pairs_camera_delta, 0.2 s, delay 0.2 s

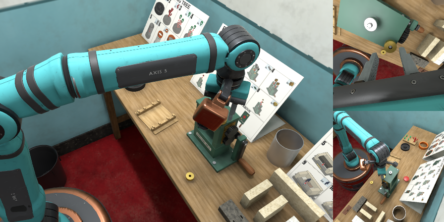R 163 7 746, 1 68 73, 94 25 -24, 44. Camera 800, 0 -68 -73

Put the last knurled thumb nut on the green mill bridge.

position x=-50 y=+24 z=-16 rotation rx=-0.2 ry=-28.5 rz=-30.4 grip=+3
